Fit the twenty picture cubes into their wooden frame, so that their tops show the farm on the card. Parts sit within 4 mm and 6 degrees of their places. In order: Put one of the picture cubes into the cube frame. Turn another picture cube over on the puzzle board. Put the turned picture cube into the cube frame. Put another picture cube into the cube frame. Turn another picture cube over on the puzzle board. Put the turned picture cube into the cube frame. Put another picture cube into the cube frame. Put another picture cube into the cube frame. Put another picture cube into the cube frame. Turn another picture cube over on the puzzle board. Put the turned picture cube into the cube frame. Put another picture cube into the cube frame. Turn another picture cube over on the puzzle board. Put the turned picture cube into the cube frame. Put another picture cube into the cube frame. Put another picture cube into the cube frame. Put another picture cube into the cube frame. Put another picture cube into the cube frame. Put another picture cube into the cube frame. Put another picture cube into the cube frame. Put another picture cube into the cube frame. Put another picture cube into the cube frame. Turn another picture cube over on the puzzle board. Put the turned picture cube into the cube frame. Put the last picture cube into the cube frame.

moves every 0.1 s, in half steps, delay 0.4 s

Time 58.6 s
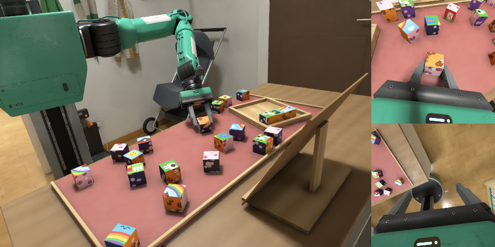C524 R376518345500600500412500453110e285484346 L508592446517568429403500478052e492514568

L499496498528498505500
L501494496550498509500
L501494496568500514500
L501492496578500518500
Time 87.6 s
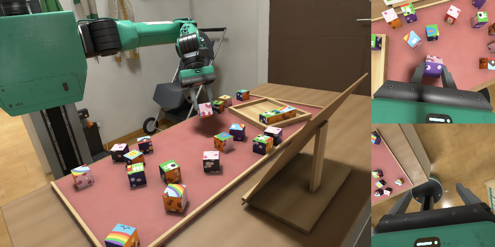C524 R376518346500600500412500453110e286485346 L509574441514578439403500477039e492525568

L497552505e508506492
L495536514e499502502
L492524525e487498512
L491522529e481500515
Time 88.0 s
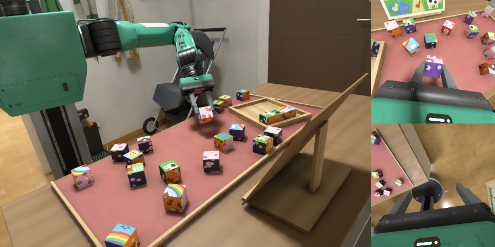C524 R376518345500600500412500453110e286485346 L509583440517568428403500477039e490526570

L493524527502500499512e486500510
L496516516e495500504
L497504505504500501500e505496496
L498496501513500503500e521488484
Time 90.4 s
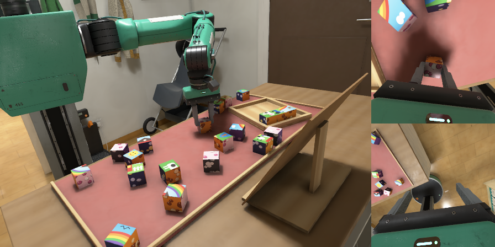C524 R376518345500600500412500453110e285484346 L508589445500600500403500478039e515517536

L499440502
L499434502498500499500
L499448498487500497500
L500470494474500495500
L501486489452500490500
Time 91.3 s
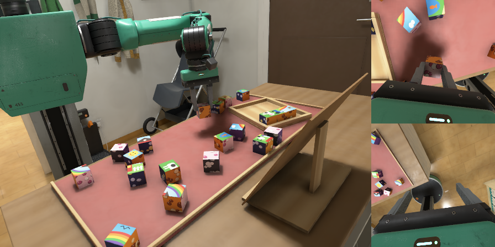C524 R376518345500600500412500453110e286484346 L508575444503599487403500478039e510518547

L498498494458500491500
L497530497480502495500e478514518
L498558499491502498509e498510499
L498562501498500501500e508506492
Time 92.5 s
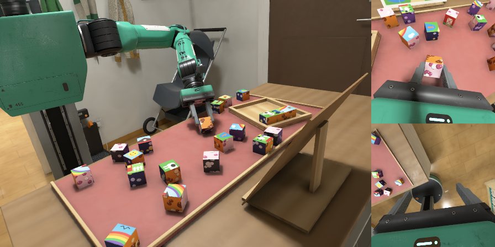C524 R376518345500600500412500453110e286485346 L508589444517568428403500477040e486529572

L498498501502500499500
L498496501513500503500
L500494500529500507500e541486468
L501494498551500511500
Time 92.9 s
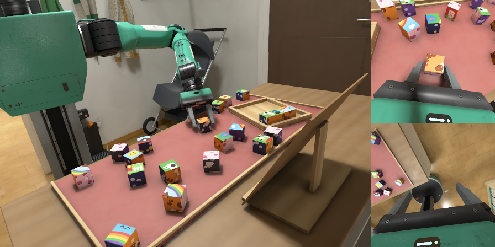C524 R376518345500600500412500453110e286485346 L508592446517568429403500477052e485529573

L503492495568500514500
L501490496577500516500
L499488496576500514500
L498488499561500512500
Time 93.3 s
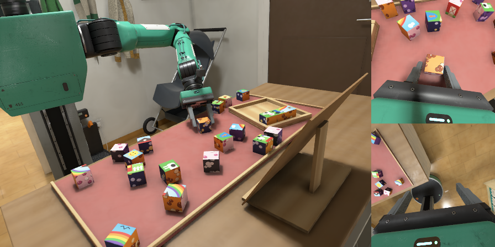C524 R376518346500600500412500453110e286485346 L508592446514578439403500477052e493526567

L498492501541500507500
L499494502522500504500
hold
hold
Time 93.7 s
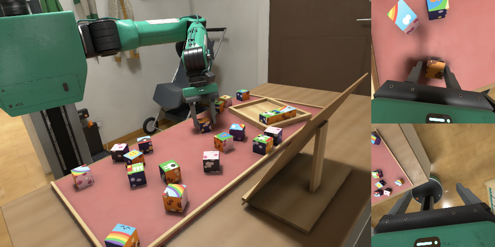C524 R376518345499600500412500453110e286485346 L508590444502599490403500478052e513518541

hold
L494498502500498500500
L491500505500498500483
hold
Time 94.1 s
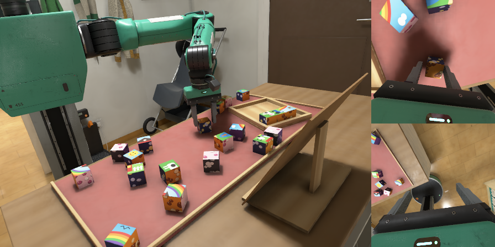C524 R376518346500600500412500453110e285485346 L508589445500600500403500478052e515517536

hold
hold
L498494501
L498478501
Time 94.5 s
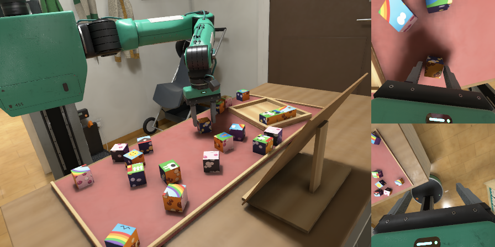C524 R376518345500600500412500453110e285485346 L507589445500600500403500477039e515517536

L498458501
L499442502499498498500
L499434502
L499448498489500497500
L500468494474502495500
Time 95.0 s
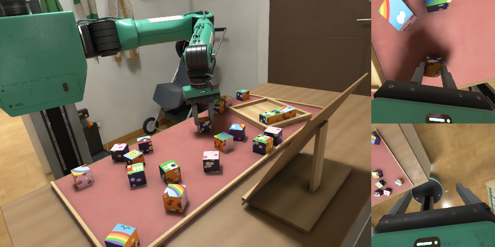C524 R376518345500600500412500453110e286485346 L507585445500600499403499477039e515517537

L501486489451502488500e453530579
L503492487431500484500e427546613
L500494485419502483500e403560624
L501492487421502484500e398556611
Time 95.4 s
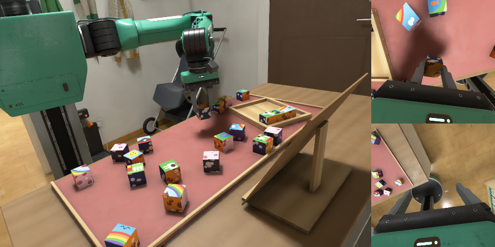C524 R376518345500600500412500453110e286485346 L508576445501600494403500477039e512518542

L501490487436502486500e416544579
L500498492458500491500e444532546
L499530496480500495500
L498558501493500498509
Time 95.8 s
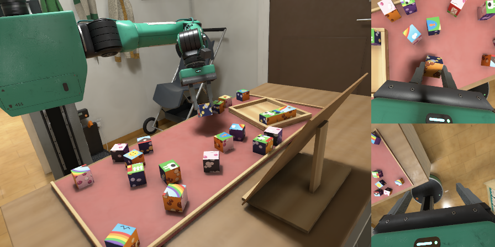C524 R376518346500600500412500453110e285485346 L509575442512585449403500477039e495528565

L497564503
L497552505
L494536514e502486501
L492524523e492484510
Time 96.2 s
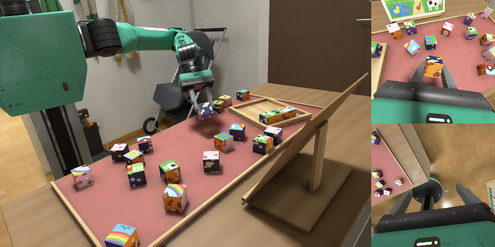C524 R376518345500600500412500453110e286485346 L509578440517568429403500477039e488532571

L491520527
L492522525500500500512
L496518516
hold
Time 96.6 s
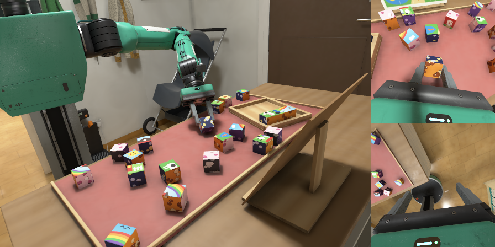C524 R376518345500600500412500453110e286485346 L509589443517568429403500477040e487530572

hold
L498496501502500501500
L498494501513500503500
L500494500529500507500
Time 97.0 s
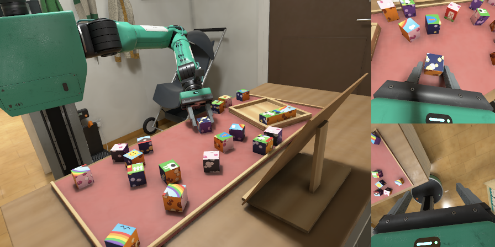C524 R376518345500600500412500453110e286485346 L508592446517568428403500477052e485530574

L501494498551500511500e577468433
L501494496568500514500
L501490496577500516500
L499488496577500516500
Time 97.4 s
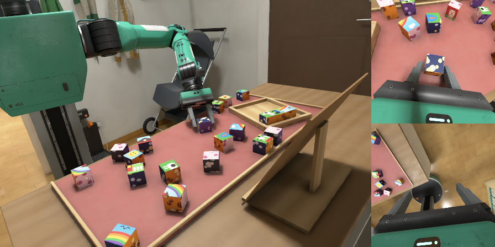C524 R376518346500600500412500453110e286485346 L508592446515575435403500477052e489527570

L499488498561500512500
L498490501543500507500
L499494502522500504500
L499496502509500502500
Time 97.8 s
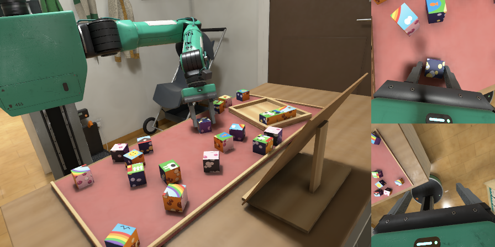C524 R376518345499600500412500453110e286485346 L508590445504598480403499477052e510519547

L499498502
hold
hold
L494500502
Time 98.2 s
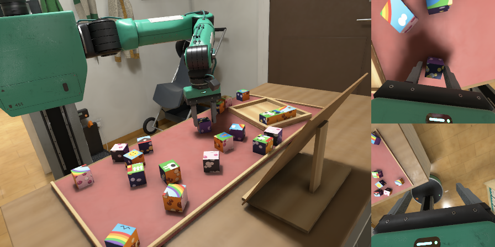C524 R376518345500600500412500453110e285485346 L508589445500600500403500477052e515517536

L491500505499500498483
hold
hold
hold
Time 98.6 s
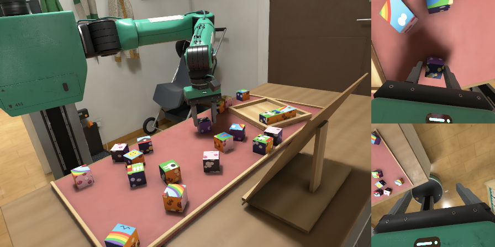C524 R376518345500600500412500453110e285485346 L508589445500600500403500477052e516517535

L498494501
L498478501
L499458502
L499440502
L498434501498498501500
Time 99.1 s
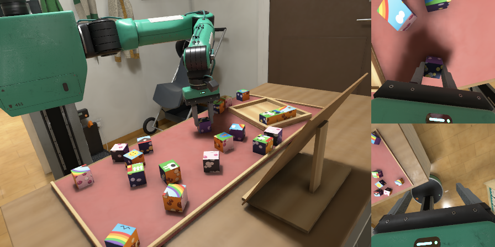C524 R376518345500600500412500453110e286485346 L507589445501600500403501477039e515517536

L499448496489498497500
L500468494474500495500
L502486491450502491500e452532582
L503492487430502486500e425550614
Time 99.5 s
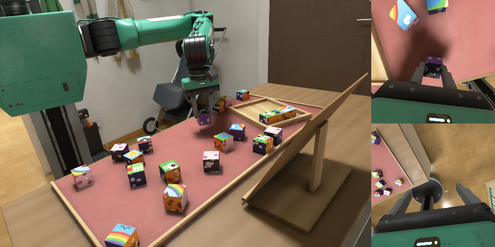C524 R376518345500600500412500453110e286485346 L507579445500600499403500477039e514517538

L500494485421500482500e407556621
L500490485421500482500e399554609
L499492490438502486500e416546579
L500498492458502491500
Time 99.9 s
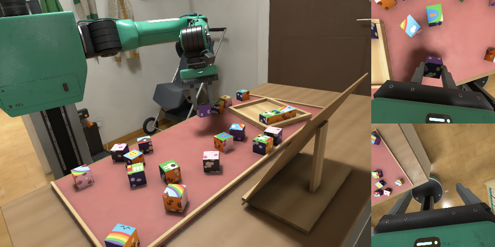C524 R376518345500600500412500453110e286485346 L508575443507595468403500477039e505522553

L499528496478500496500
L498558501491500498509
L497564503
L497552505
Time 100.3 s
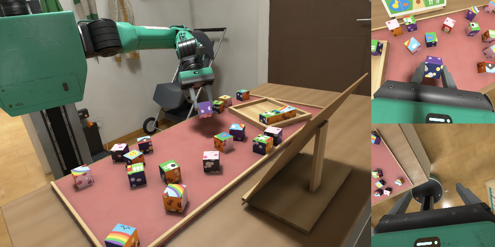C524 R376518346500600500412500453110e286485346 L509574441516571431403500478039e488532570

L494536514e504484499
L492526523e494484508
L491520527e485490514
L492522525502500501512e485500514
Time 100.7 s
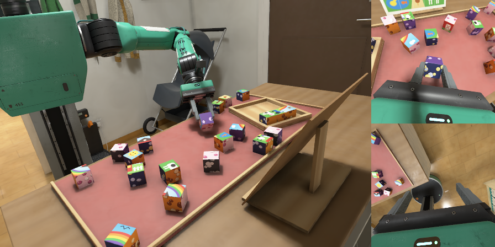C524 R376518345500600500412500453110e286485346 L509587441517568428403500477040e488531571

L496516516e493502506
Le500502500
hold
L498496501502500499500
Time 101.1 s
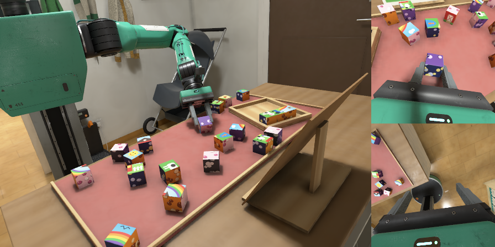C524 R376518346500600500412500453110e286485346 L508592446517568429403500477052e485529573

L498496501513500503500
L499494498528500505500
L501494496550500509500
L501494496568498514500
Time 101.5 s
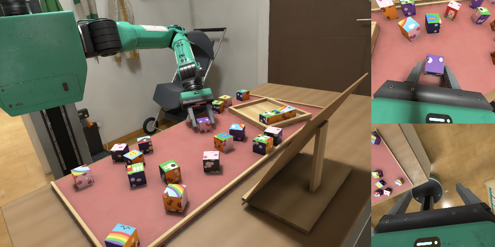C524 R376518345500600500412500453110e286485346 L508592446517568429403500477052e485529573

L501492496577498516500
L499488498575500517500
L499488498561500512500
L498490501544500509500
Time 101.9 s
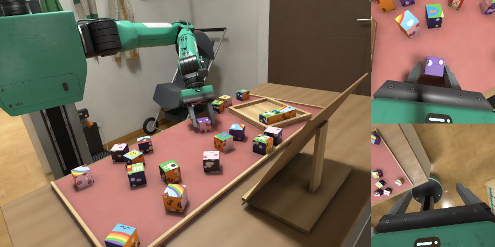C524 R376518345500600500412500453110e286485346 L508591445509592461403500477052e499523561

L499494502522500504500
hold
hold
hold
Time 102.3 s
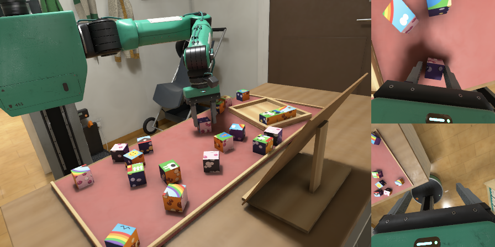C524 R376518345500600500412500453110e286484346 L508590445501600496403500477052e515517537

L494498502
L491498505502498499483
L493498506
L497498503500500500500
